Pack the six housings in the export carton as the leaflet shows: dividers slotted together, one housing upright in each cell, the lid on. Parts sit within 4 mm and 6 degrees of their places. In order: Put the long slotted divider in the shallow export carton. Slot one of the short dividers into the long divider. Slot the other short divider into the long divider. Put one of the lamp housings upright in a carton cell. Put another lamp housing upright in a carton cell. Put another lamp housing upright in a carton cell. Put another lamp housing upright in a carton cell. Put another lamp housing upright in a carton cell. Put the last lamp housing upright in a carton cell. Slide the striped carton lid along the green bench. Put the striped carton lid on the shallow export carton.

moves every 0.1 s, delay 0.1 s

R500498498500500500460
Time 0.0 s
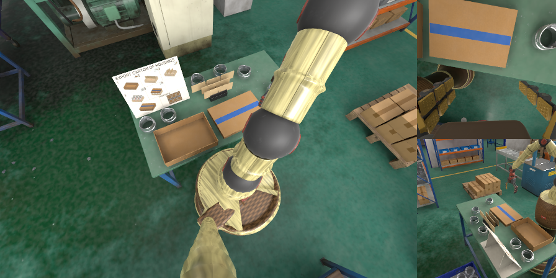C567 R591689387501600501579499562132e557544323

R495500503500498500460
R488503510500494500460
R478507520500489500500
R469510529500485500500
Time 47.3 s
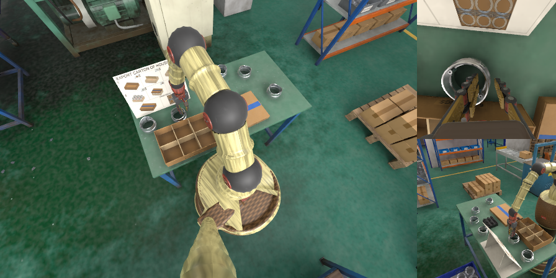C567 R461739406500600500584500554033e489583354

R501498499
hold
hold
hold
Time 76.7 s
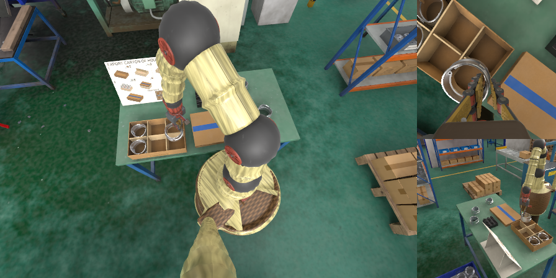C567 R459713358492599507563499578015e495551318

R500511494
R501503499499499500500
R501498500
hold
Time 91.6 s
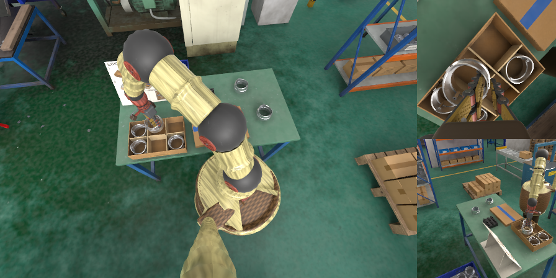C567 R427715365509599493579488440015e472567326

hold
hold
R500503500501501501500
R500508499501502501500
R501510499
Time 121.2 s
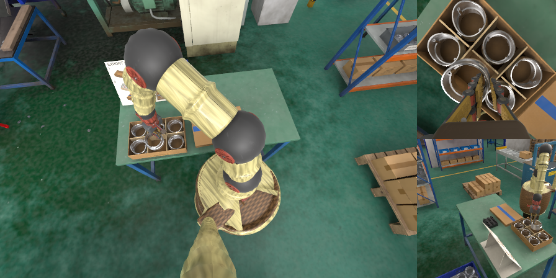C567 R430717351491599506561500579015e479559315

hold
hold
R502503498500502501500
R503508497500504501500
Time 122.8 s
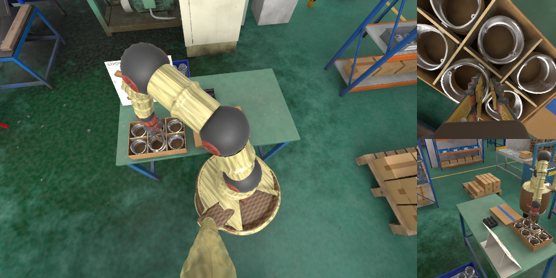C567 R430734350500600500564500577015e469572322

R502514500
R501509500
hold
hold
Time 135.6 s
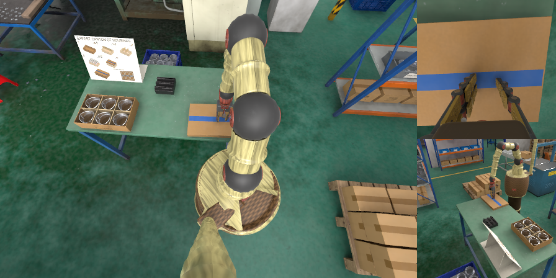C567 R531742390500600501600500495044e532575354

R515504493
R506504495499500500503
hold
hold
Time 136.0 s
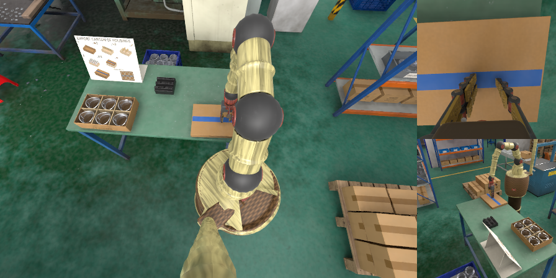C567 R534742389499600501600501495044e534575354

hold
hold
R500503495499500499497
hold
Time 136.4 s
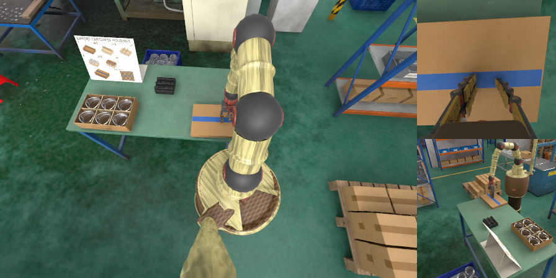C567 R534742389499600501600501495047e534575353

hold
R500504495499500499496
hold
hold
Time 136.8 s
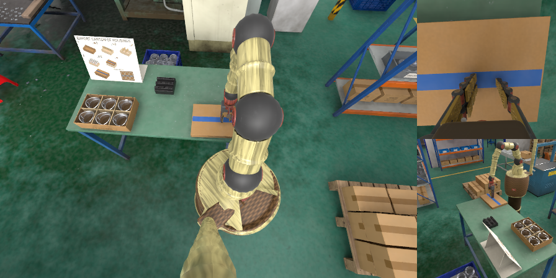C567 R534742389500600501600500495043e534575353

hold
R505504495
R509504495
R513504495
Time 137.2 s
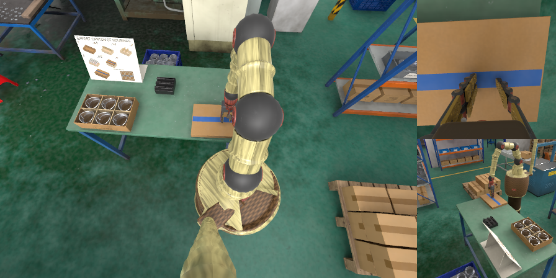C567 R536742389500600501600500495043e535575353

R515504495
R518504495
R519504495
R513504495
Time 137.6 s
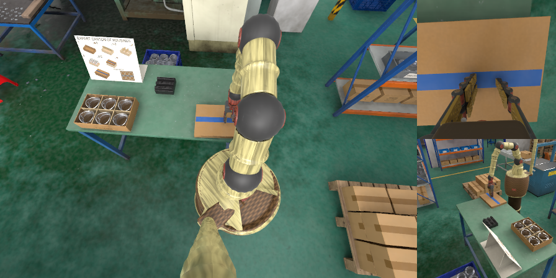C567 R542742388500600501600500496044e540575353

hold
R502504496
hold
hold
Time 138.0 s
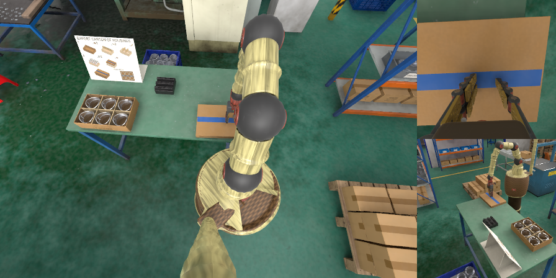C567 R543742388500600501600500496044e540575353

R502493496499500500512
R503483496
R509478497500501505500
R514481496500500511500
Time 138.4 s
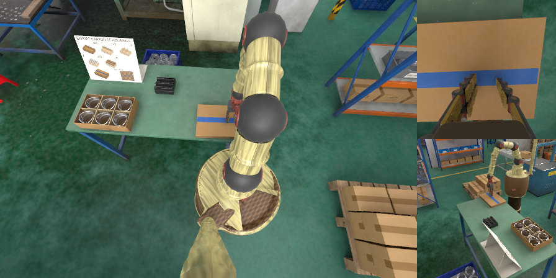C567 R545737387497600500600503495043e542571349

R520487495500500517500
R527493496501500522500
R533499496501501527500
R536502496502501529500
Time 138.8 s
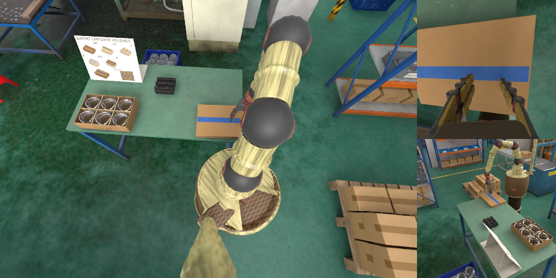C567 R555734386470595500595530495056e560574345

R537503497502500530500
R536503495502500529500
R536503494502500529500
R536502494502500529500
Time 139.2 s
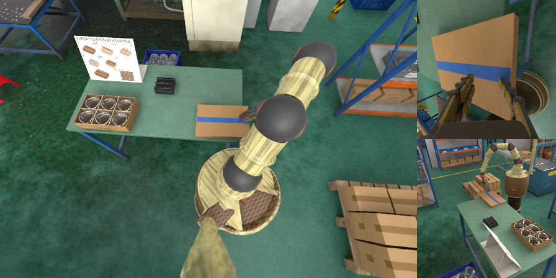C567 R569736384435576503575566497056e584591343

R536502494501500529500
R535503494501500528500
R531505494501500527500
R524508494501501525500
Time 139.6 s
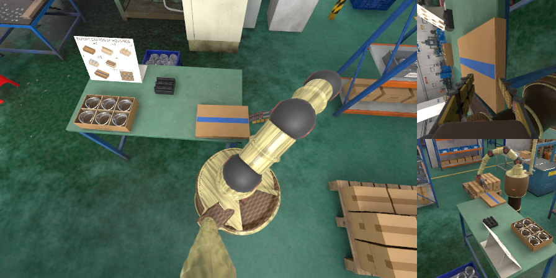C567 R582737383411545504545589499056e603618342

R517512495500501524500
R508518496500500522500
R499525497501500522500
R492527498501500519500
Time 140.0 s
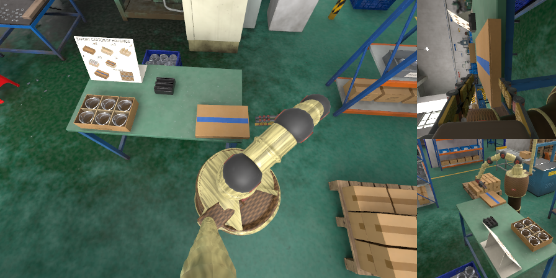C567 R588744382401515504515599500056e610648341

R487525497500500515500
R489517498500500509500
R492509498
hold
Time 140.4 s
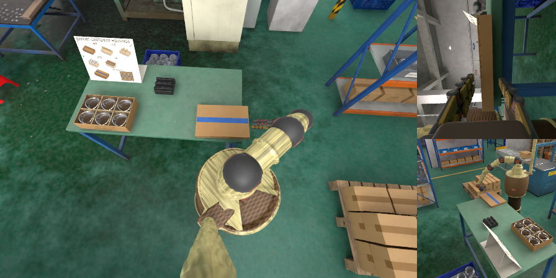C567 R584752381400500504500600501056e608666339

hold
hold
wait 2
R499498499
R498498499
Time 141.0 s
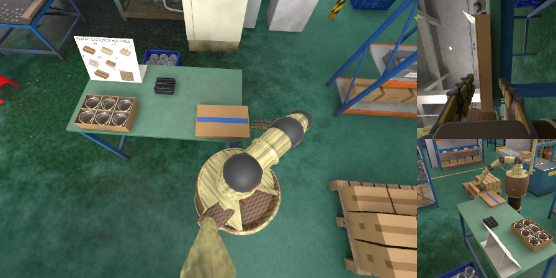C567 R584752381400500504500600500056e608666340

hold
hold
hold
R495497498500500499500
R490496497500500497500
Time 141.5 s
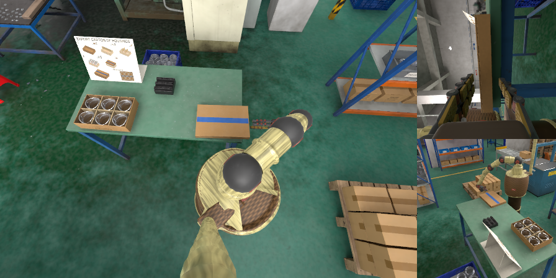C567 R584752381400500504500600500056e608665340

R487496497500500496500
R488497497500500496500
R490498497500500497500
R492498498
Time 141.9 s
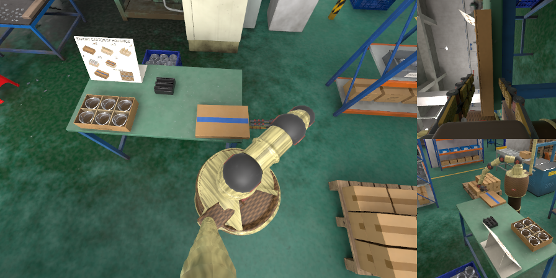C567 R579751381400505504505600500056e607658342

hold
R498498499
hold
hold
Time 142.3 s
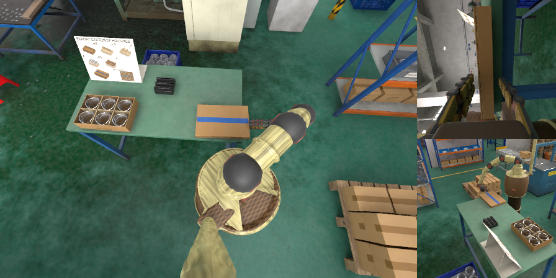C567 R578751381400506504506600500056e607657342

hold
hold
R500498498
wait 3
R499498498500500500460
R499498498500500500460
R500498499500500500460
R500498499
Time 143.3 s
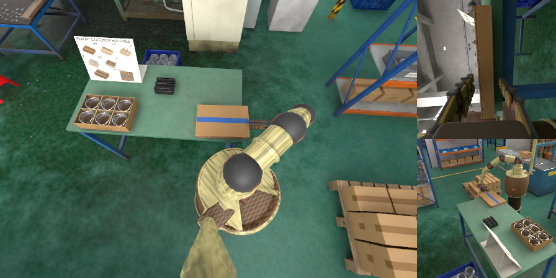C567 R578751380400506504506600500056e607657342

hold
R499498498500500500460
R500498499500500500460
R500498499500500500461
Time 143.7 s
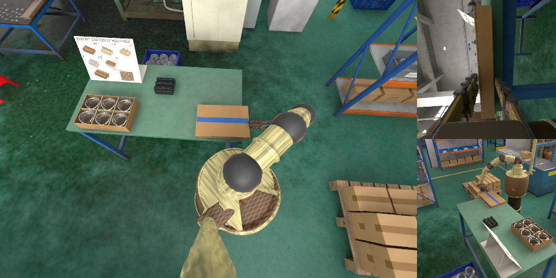C567 R578751380400506504506600500034e607657342

hold
hold
hold
hold
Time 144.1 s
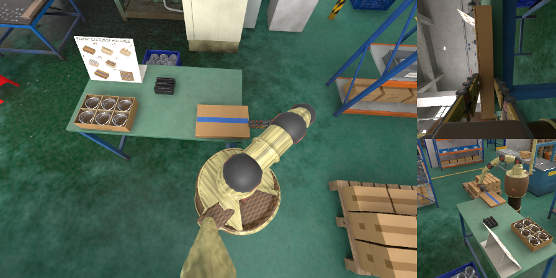C567 R578751381400506504506600500033e607657342

R500494499
R500486499
R500473499
R500460498
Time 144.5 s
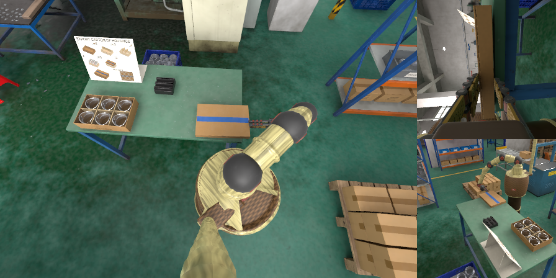C567 R577747380400507505507600499033e607652342

R500449499
R501442499
R498439499
R492439499
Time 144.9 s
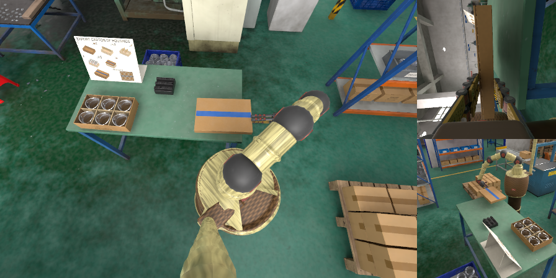C567 R577726380400507505507600499033e607630342

R478449500
R461463502501499501500
R447478502
R441489503501500500500
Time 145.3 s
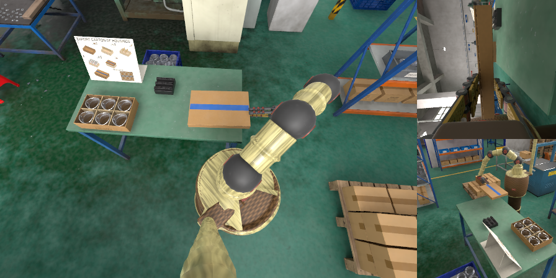C567 R564710382400508505508600500033e599612344

R440496502
R440498502
R441498502501500500500
R440498502
